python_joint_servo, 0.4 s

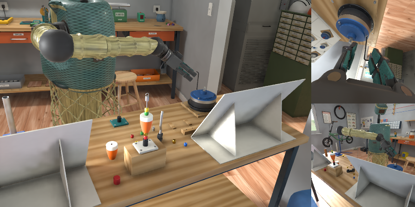R joints 99 15 83 119 51 46 -120, 587 316 170, 36 71 -61, -90 44 -1, 43. Torso joints 555. Camera 1502 -579 613, -72 54 -44, 58 81 5
arm.servo_j([1.727, 0.256, 1.445, 2.071, 0.884, 0.808, -2.088])
arm.gripper.move(0.043)
torso.move(0.555)

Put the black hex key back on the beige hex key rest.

arm.servo_j([1.701, 0.289, 1.439, 2.070, 0.874, 0.703, -2.160])
arm.gripper.move(0.040)
